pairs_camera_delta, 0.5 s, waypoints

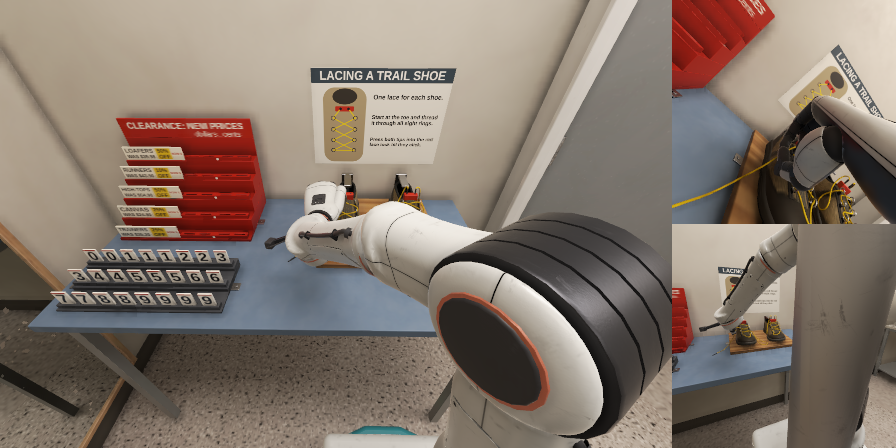R -30 -33 820, 19 23 95, -7 -97 25, 0, tips 24 57 155, 27 74 157, 9 63 93, -14 59 83, -31 58 75. Base. Camera 587, 0 -78 -63

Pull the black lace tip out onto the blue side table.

position x=-10 y=+11 z=-18 rotation rx=-12.0 ry=-10.0 rz=-9.2 thumb thumb_x=+1 thumb_y=+4 thumb_z=-2 index index_x=+1 index_y=-4 index_z=-2 middle middle_x=+0 middle_y=-1 middle_z=+4 ring ring_x=+0 ring_y=+0 ring_z=+3 little little_x=+0 little_y=-2 little_z=+3 | base forward=+0 left=+0 turn_left=+0.0
